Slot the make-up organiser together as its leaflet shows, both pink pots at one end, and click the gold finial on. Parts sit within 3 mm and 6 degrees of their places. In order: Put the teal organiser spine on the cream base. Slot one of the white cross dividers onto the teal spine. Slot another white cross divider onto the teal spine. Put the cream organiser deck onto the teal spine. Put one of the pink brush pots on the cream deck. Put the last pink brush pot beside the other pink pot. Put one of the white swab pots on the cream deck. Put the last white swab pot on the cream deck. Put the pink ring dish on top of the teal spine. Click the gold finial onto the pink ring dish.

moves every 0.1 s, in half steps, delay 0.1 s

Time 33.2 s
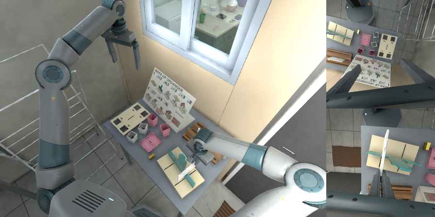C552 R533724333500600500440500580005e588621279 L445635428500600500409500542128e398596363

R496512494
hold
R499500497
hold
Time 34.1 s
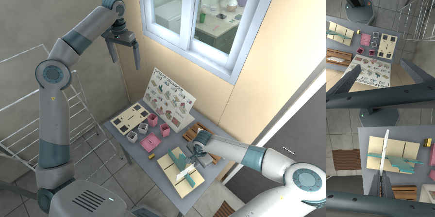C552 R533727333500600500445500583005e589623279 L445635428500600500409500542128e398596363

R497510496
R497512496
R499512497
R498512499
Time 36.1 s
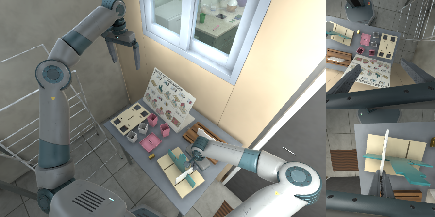C552 R533739333500600500445500583005e592634284 L445635428500600500409500542128e398596363

R498512499
R498512499
R499512497
R497512496
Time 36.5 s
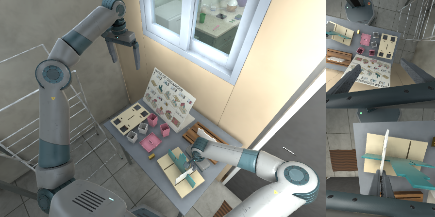C552 R533741333500600500445500583005e592635285 L445635428500600500409500542128e398596363

R497512496
R497512496
R497512496
R497512496
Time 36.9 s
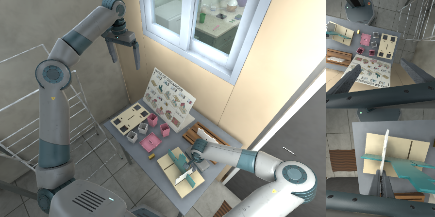C552 R533744333500600500444500583005e592637285 L445635428500600500409500542128e398596363

R497512496
R498512499
R498512499
R498512499
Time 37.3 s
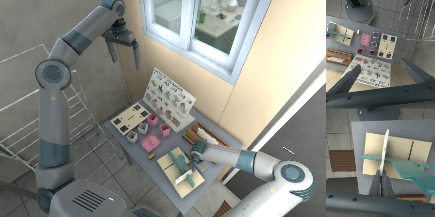C552 R533747332500600500445500583005e592639286 L445635428500600500409500542128e398596363

R499512497
R499512497
R499512497
R499512497
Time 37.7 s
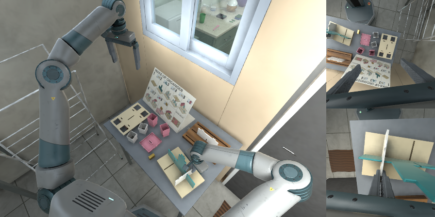C552 R533749332500600500444500583005e592640287 L445635428500600500409500542128e398596363

R499512497e505520503
R499510497
hold
R499498497
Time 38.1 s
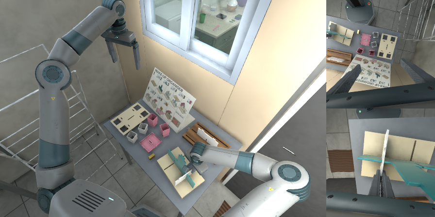C552 R533751332500600500444500583005e593643288 L445635428500600500409500542128e398596363

hold
hold
hold
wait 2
R499498497500500500523
